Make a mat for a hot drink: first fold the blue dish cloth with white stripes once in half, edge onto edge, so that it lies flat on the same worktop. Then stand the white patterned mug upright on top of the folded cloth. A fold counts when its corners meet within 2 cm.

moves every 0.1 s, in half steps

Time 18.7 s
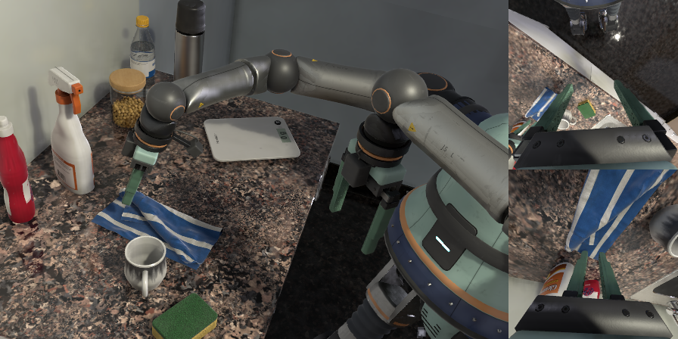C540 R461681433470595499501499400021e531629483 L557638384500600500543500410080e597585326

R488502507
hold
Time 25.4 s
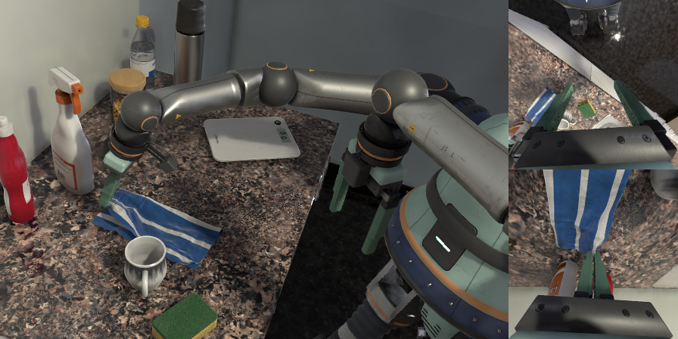C540 R450684431469595504470494405002e529629470 L557638384500600500543500410080e597585326

R480526493498518500500
R490516497498510500500
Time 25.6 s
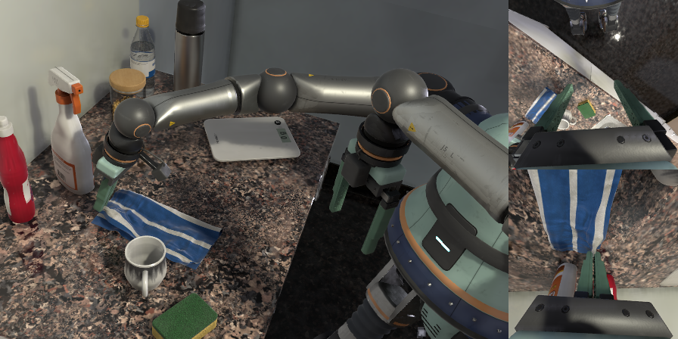C540 R449687430469595505464493407002e528630465 L557638384500600500543500410080e597585326

hold
hold
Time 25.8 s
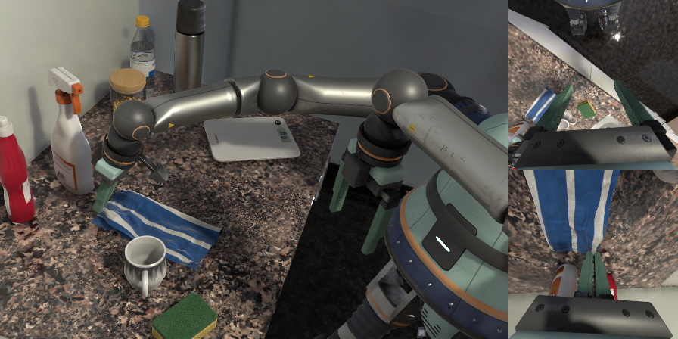C540 R448687430469595505464493407002e528630465 L557638384500600500543500410080e597585326

hold
R496510498
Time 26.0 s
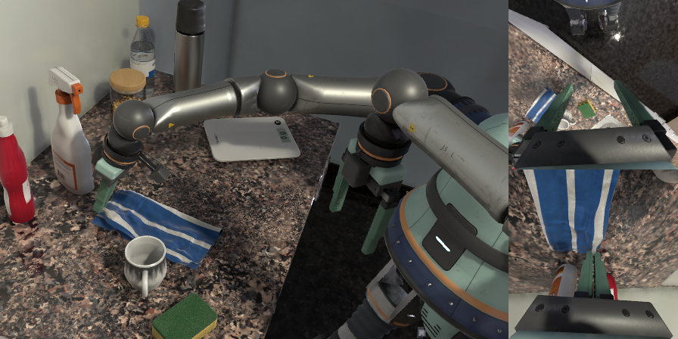C540 R448687430469595505464493407002e528630465 L557638384500600500543500410080e597585326

R492522496
R492526496
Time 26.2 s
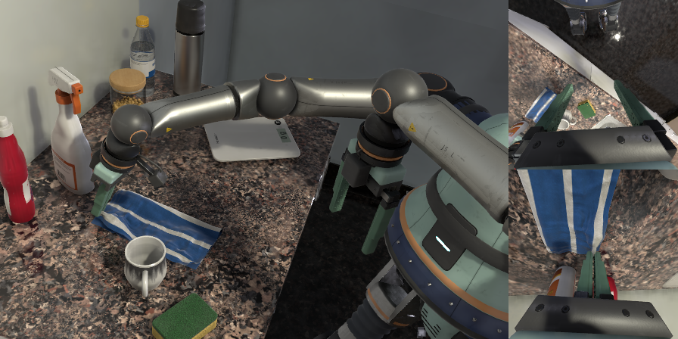C540 R447690430469595505464493407002e528631463 L557638384500600500543500410080e597585326

R494524498
R496514498
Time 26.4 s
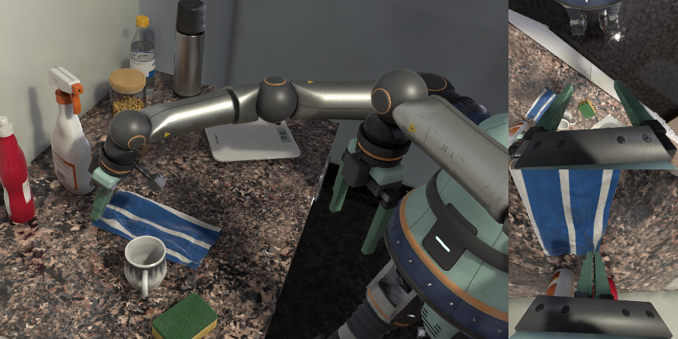C540 R447692429469595505464493407002e528632461 L557638384500600500543500410080e597585326

hold
hold
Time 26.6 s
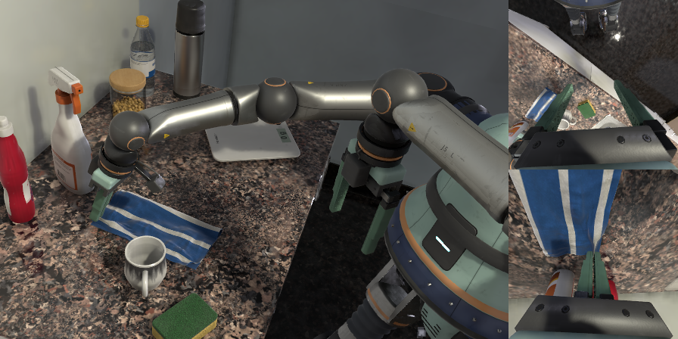C540 R447693429469595505464493407002e528632460 L557638384500600500543500410080e597585326

R500500500500500500519
hold
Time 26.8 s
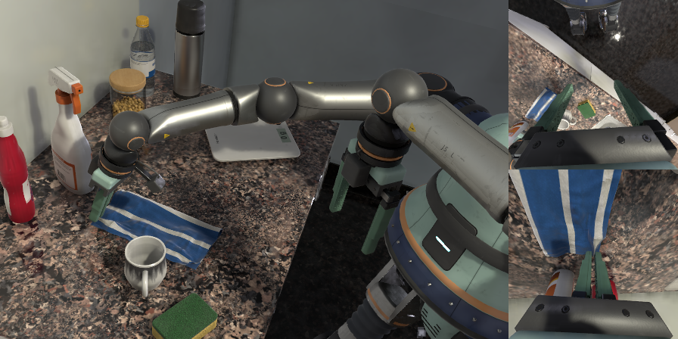C540 R447692429469595505464493407010e528632460 L557638384500600500543500410080e597585326

hold
hold
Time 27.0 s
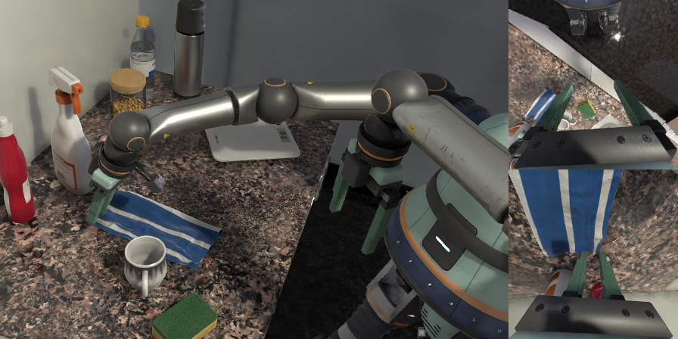C540 R447693429469595505464493407021e528632460 L557638384500600500543500410080e597585326

R500498500
R502486498
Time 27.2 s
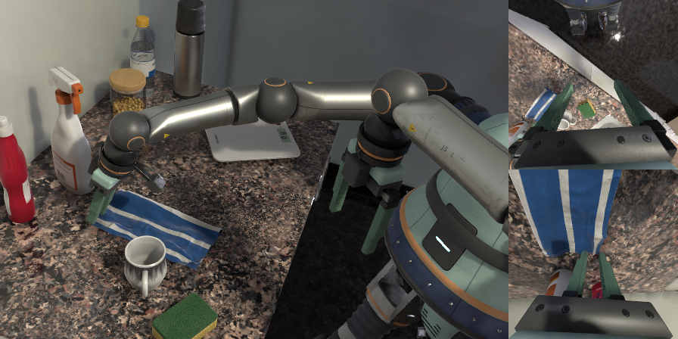C540 R447692429469595505464493407021e528632460 L557638384500600500543500410080e597585326

R506470498500498496500
R510446499500496492500
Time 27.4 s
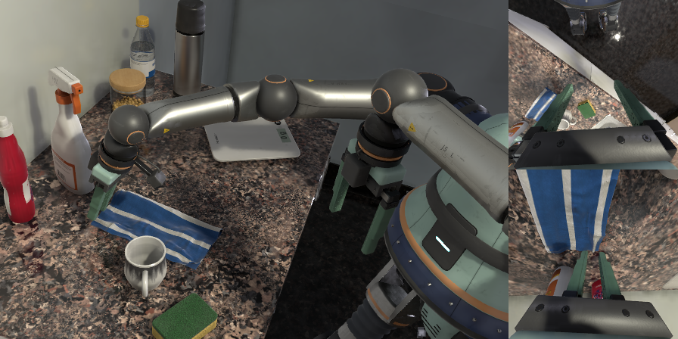C540 R447688429471596505465494407021e528631461 L557638384500600500543500410080e597585326

R514424495497496488503
R516418493497494486500
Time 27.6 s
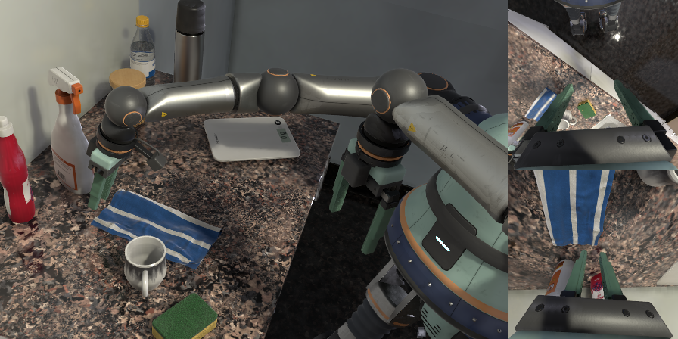C540 R449681429474597504465494406024e528626459 L557638384500600500543500410080e597585326

R514424491499494488500
R519438485499496488503
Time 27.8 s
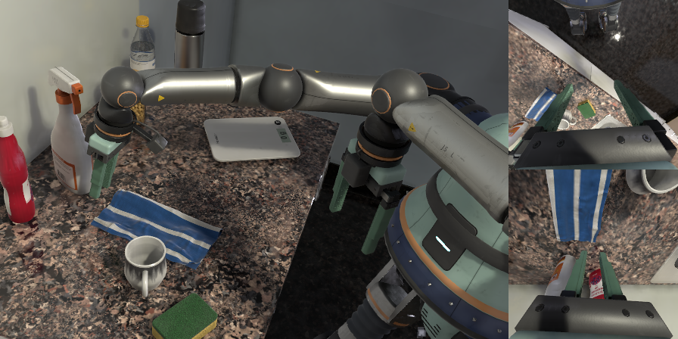C540 R450673428479598503467495406024e529621454 L557638384500600500543500410080e597585326

R540460470499496486500
R556478457499494486500
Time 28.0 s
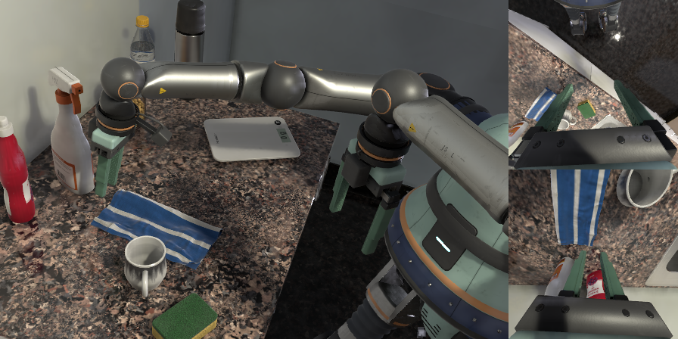C540 R456668424485599502469497405027e529618452 L557638384500600500543500410080e597585326

R567492450499494486500
R577502442499494484504
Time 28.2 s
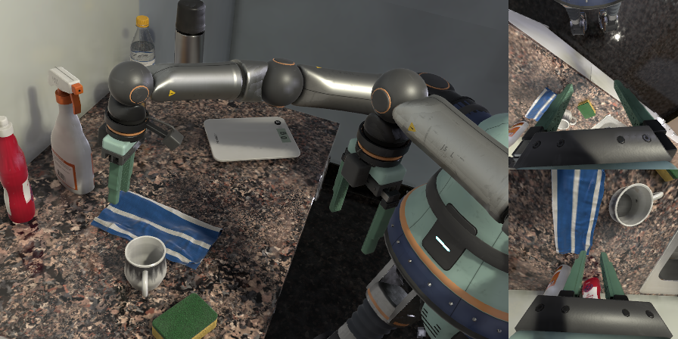C540 R463667418490599501471498404031e529619455 L557638384500600500543500410080e597585326

R581506437499496484500
R577506440497496486500
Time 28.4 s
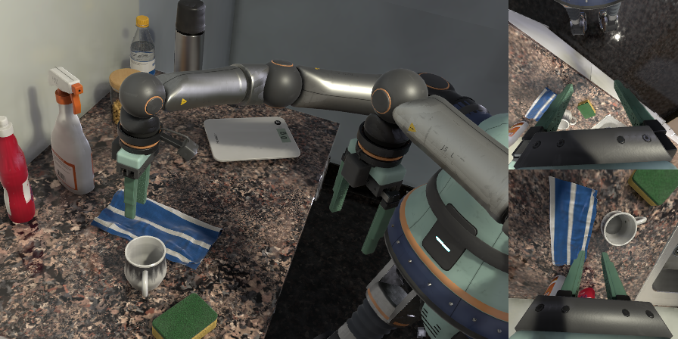C540 R472668411495600501472499404031e528620457 L557638384500600500543500410080e597585326

R560504455497496488500
R540504470499498490500
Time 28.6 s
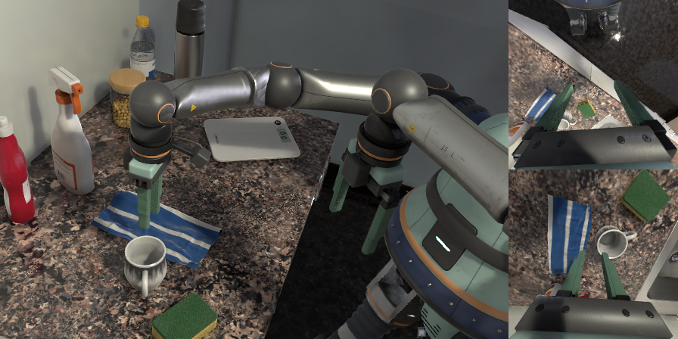C540 R477668407499600500473500404031e528622457 L557638384500600500543500410080e597585326

R521502483500498494500
hold
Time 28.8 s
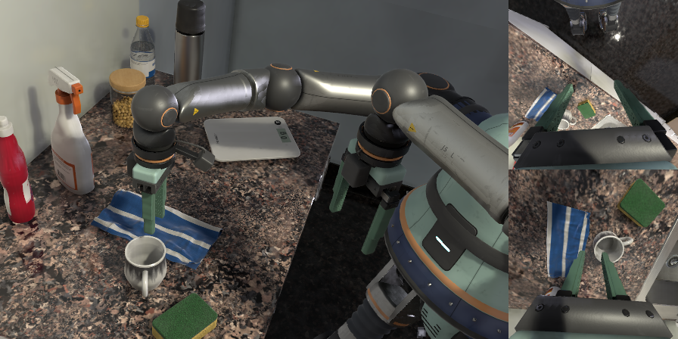C540 R479668405500600500474500403031e528622456 L557638384500600500543500410080e597585326

R500500500
hold
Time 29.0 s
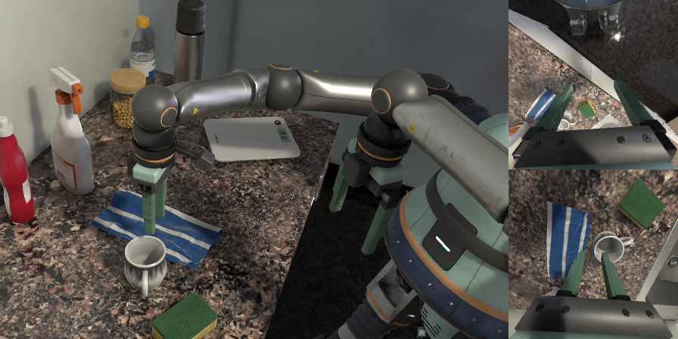C540 R479668406500600500474500403031e528622456 L557638384500600500543500410080e597585326

hold
R500508498
R500522498500500500497
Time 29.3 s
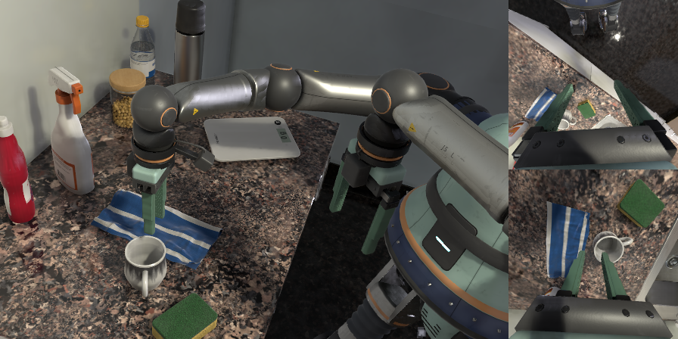C540 R479669405500600500474500403031e528622456 L557638384500600500543500410080e597585326

R498538496
R498548498
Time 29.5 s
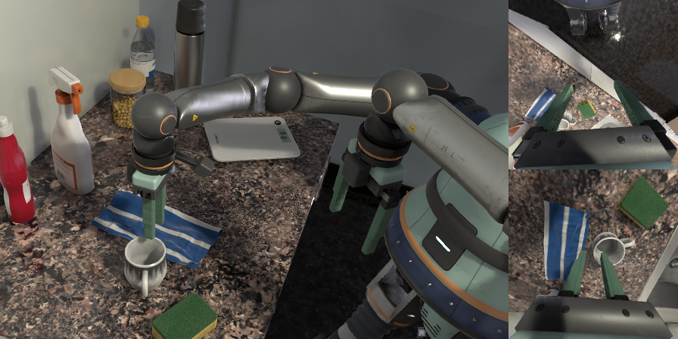C540 R479673405500600500474500403028e528624456 L557638384500600500543500410080e597585326

R500548498
R500538500
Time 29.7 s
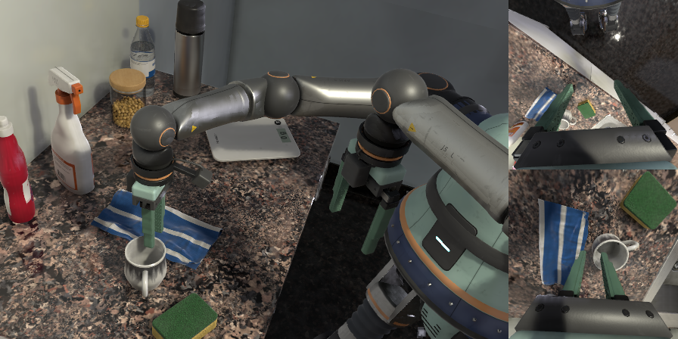C540 R479677405501600500474500403028e528627456 L557638384500600500543500410080e597585326

R500522500
hold
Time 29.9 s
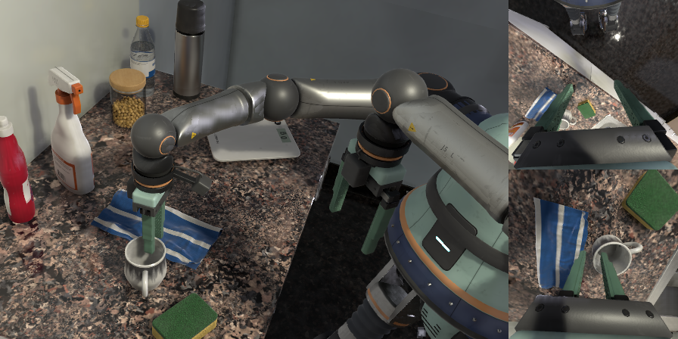C540 R479681405501600500474500403028e528628456 L557638384500600500543500410080e597585326

R500502500500500500497
R500500500500500500482
